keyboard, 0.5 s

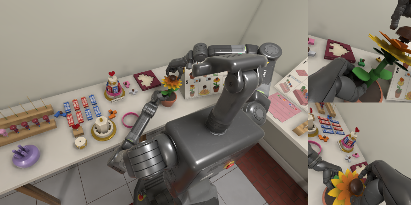R 168 643 750, 0 100 0, -90 0 44, 30, tips 15 15 125, 15 77 125, 7 43 74, -10 40 66, -21 39 59. L 148 807 740, 79 43 43, 46 3 -89, 0, tips 19 -36 123, 18 -59 124, 7 -44 70, -10 -41 62, -21 -40 56. Base. Camera 886, 7 76 64, 100 -8 0

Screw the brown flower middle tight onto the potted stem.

R> f2 s1 x1 thumb 0 1 0 index 0 -2 0 L> z6 thumb 0 5 1 index 0 -3 1 middle 0 0 2 ring 0 0 1 little 0 0 1
